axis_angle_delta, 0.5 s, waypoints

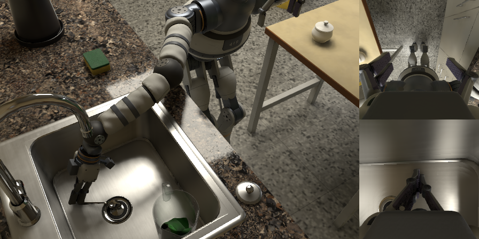R 367 -765 24, 17 -48 -86, -98 0 -19, 0. L 281 -6 343, 0 0 -100, 0 -100 0, 120. Camera 950 -754 960, -56 33 -76, 50 86 1

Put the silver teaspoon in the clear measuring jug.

right position: -5.2 1.6 0.4; rotation: 0.91 0.39 0.12 5.2; gripper: 1.5
left position: 0.0 -0.1 0.0
